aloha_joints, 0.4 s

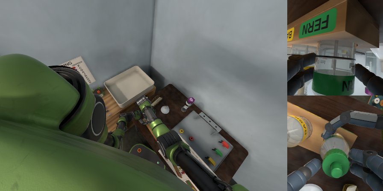R joints -54 30 46 -24 -107 -40, 398 155 144, -1 1 -100, -6 100 1, 39, tips 0 -29 146, 12 28 147, -12 28 147. L joints 31 -9 58 94 -55 126, 397 161 73, 28 -86 -42, 95 30 0, 48, tips 0 33 145, 12 -33 147, -12 -33 147. Torso joints 803. Base. Camera 92 37 1043, 45 26 -86, 50 -87 0
[0.534, -0.152, 1.015, 1.648, -0.966, 2.205, 0.38, 0.000, 0.033, 0.145, 0.012, -0.033, 0.147, -0.012, -0.033, 0.147, -0.951, 0.525, 0.799, -0.419, -1.866, -0.694, 0.31, 0.000, -0.029, 0.146, 0.012, 0.028, 0.147, -0.012, 0.028, 0.147, 0.803, 0.000, 0.000, 0.000]

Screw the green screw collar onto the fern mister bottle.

[0.535, -0.151, 1.012, 1.648, -0.968, 2.204, 0.26, 0.000, 0.004, 0.135, 0.012, -0.010, 0.141, -0.012, -0.009, 0.140, -1.011, 0.336, 1.095, -0.700, -1.522, -1.411, 0.22, 0.000, -0.023, 0.146, 0.012, 0.023, 0.147, -0.012, 0.023, 0.147, 0.803, 0.000, 0.000, 0.000]
